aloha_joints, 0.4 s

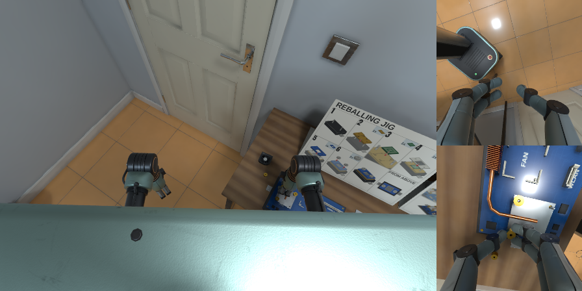R joints -13 4 94 3 -81 -164, 335 -261 48, 0 -1 -100, -96 27 0, 6, tips 0 -12 145, 12 12 146, -12 10 146. L joints -18 -3 104 -4 -88 -140, 307 231 82, -3 3 -100, 77 64 -1, 24, tips 0 21 145, 12 -20 147, -12 -20 146. Torso joints 932. Base. Camera 114 1 872, 43 1 -90, 3 -100 0
[-0.311, -0.046, 1.816, -0.070, -1.537, -2.452, 0.19, 0.000, 0.021, 0.145, 0.012, -0.020, 0.147, -0.012, -0.020, 0.146, -0.229, 0.065, 1.640, 0.059, -1.407, -2.866, 0.05, 0.000, -0.012, 0.145, 0.012, 0.012, 0.146, -0.012, 0.010, 0.146, 0.932, 0.000, 0.000, 0.000]

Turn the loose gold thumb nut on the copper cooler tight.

[-0.311, -0.046, 1.816, -0.070, -1.537, -2.452, 0.19, 0.000, 0.021, 0.145, 0.012, -0.020, 0.147, -0.012, -0.020, 0.147, -0.234, 0.070, 1.643, 0.061, -1.406, -1.996, 0.00, 0.000, -0.005, 0.142, 0.012, 0.005, 0.144, -0.012, 0.004, 0.144, 0.932, 0.000, 0.000, 0.000]
